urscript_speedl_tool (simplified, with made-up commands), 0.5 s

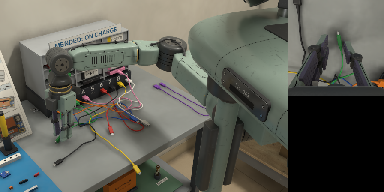R -250 703 921, -5 99 -9, -84 1 54, 30. Base. Camera 737, 1 52 85, 100 -2 0

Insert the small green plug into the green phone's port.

speedl(in_tool([-0.011, 0.000, -0.029, 0.00, 0.11, 0.00]), a=5)
rq_move(191)
set_base([0.000, 0.000, 0.000])
